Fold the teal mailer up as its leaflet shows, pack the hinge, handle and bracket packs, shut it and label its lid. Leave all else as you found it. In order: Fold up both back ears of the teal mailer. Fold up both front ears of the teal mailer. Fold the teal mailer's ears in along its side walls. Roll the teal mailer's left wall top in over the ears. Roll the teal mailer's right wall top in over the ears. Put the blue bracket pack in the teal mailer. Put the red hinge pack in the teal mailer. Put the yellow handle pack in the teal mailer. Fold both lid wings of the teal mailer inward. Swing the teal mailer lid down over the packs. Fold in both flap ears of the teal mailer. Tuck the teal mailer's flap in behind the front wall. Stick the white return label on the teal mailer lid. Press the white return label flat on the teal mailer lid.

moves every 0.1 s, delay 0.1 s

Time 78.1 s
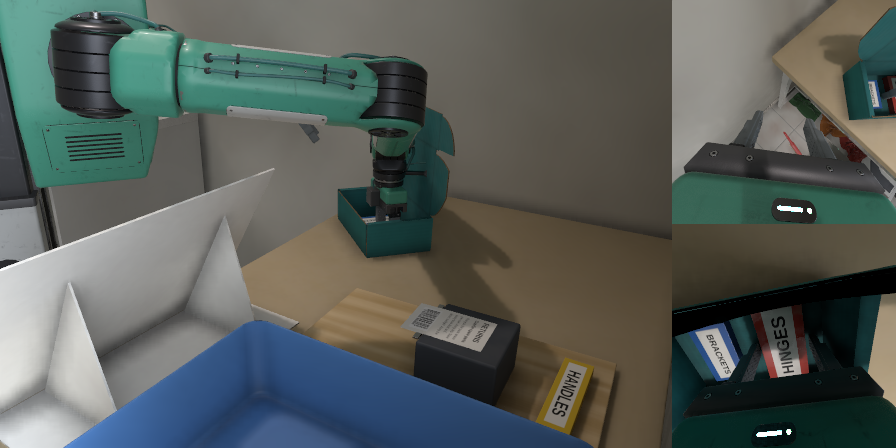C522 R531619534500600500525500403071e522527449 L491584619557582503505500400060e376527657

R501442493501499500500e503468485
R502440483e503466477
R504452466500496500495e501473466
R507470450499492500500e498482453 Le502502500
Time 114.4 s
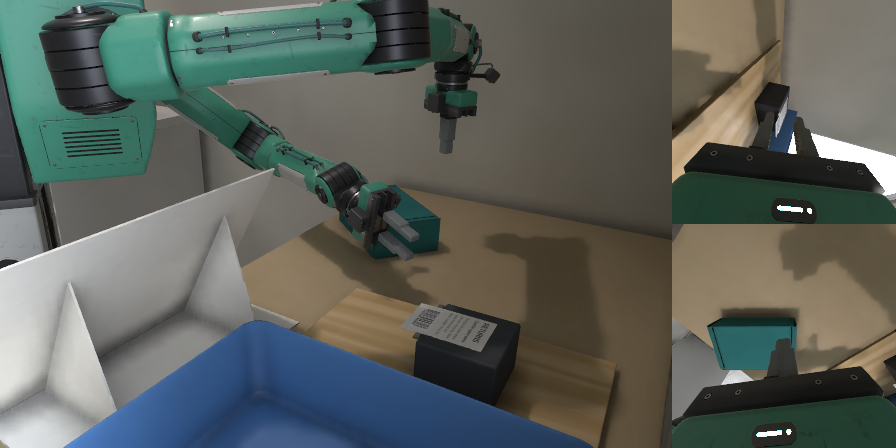C522 R560570532500600501547501412000e521506447 L535592459555524420513403480029e455579581

B500500495
B500500495
B500500494
B500500494
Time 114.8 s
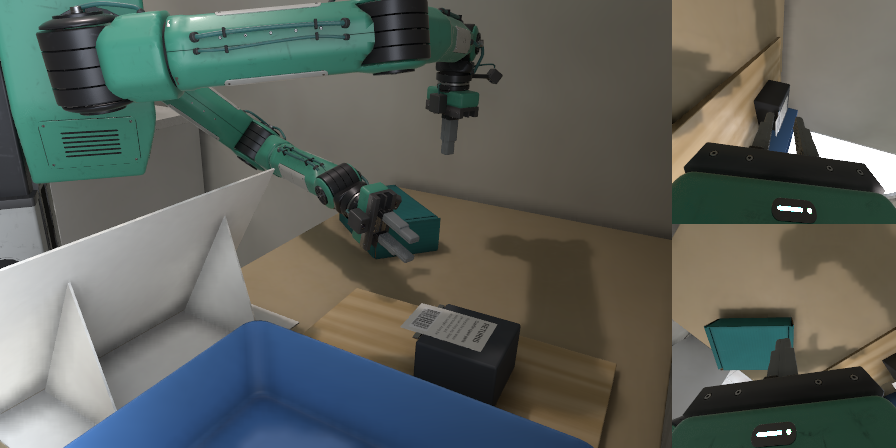C522 R561570529500600501546501411000e520506445 L534592456554524419513403480029e456579580

B500500493
B500500493
B500500492
B500500492
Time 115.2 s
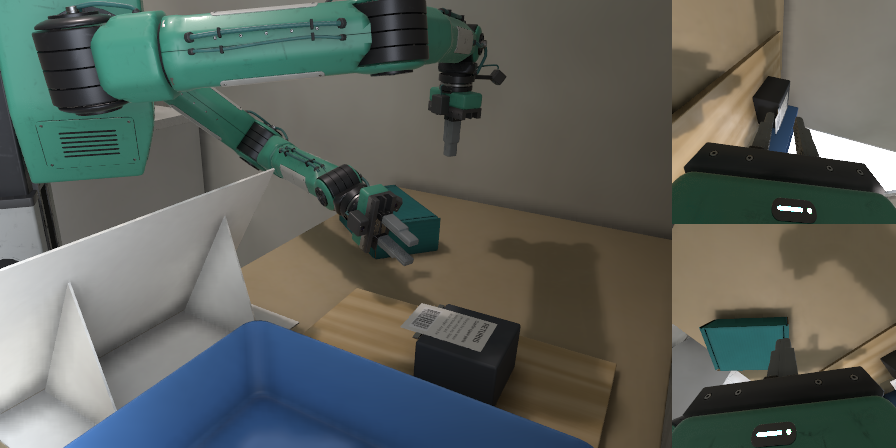C522 R562570525500600501544501410000e519506442 L533592453552524418512403480029e458579579

B500500491
B500500491
B500500491
B500500491
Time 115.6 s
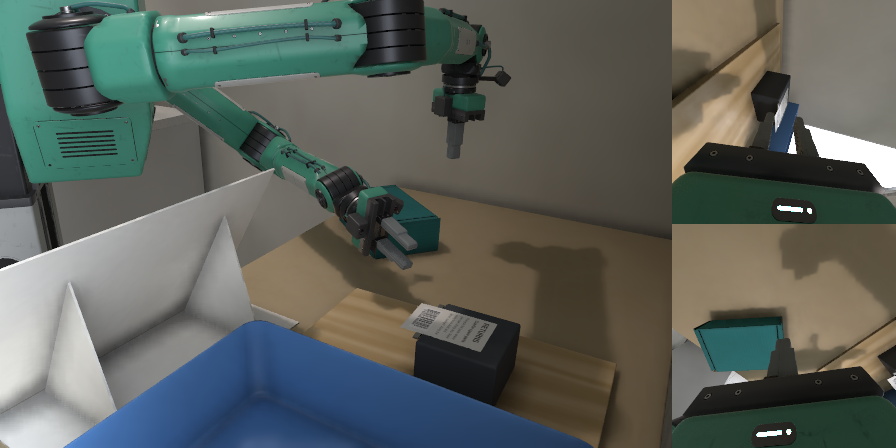C522 R563570520500600501541501409000e517506439 L532592449550524417512403479029e460579577

B500500491
B500500491
B500500491
B500500491
